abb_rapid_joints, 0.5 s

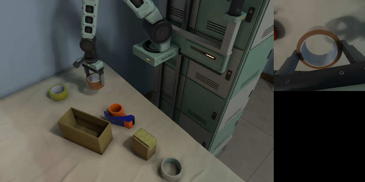R joints 19 32 -6 136 14 12 -51, 531 -263 119, 0 0 -100, 22 -97 0, 97. Torso joints 694. Camera 936 568 844, -48 -56 -67, -76 65 -1
MoveAbsJ [19.3,32.4,-5.9,136.1,13.9,12.0,-50.9], vmax, fine, tool0;
g_MoveTo 97.1;
Set_torso [693.7];

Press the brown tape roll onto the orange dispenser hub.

MoveAbsJ [-3.1,30.5,-6.3,140.0,19.0,10.0,-35.9], vmax, fine, tool0;
g_MoveTo 87.1;
